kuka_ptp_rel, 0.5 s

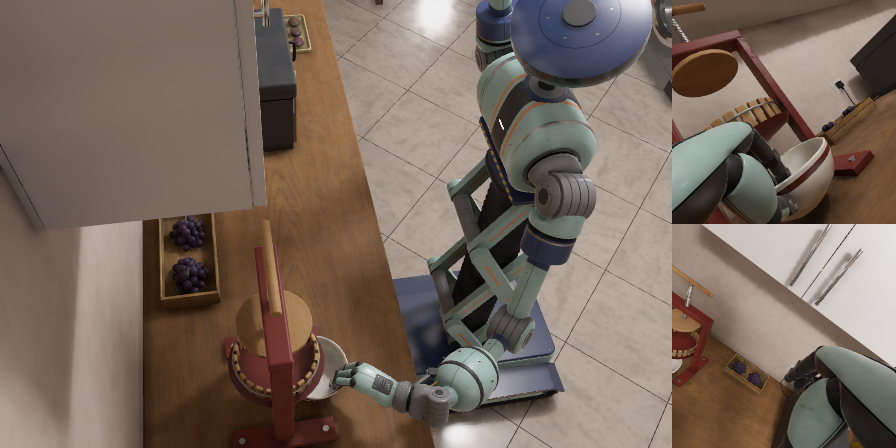R joints 167 2 -94 44 -59 116 -132, 315 -3 734, 0 0 -100, 100 0 0, 96, tips 15 -12 123, 21 106 124, 4 106 125, -13 107 122. L joints 13 22 36 88 82 -73 -64, 561 444 62, 58 -34 -74, -64 38 -67, 0, tips 16 -37 122, 21 -51 124, 4 -48 122, -12 -58 121. Torso joints 461. Camera 731 1001 1450, -13 -57 -81, -98 17 4

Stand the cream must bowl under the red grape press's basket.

L: PTP_REL {A1 8.21, A2 0.87, A3 -4.70, A4 -12.06, A5 -1.37, A6 2.73, A7 -5.49}
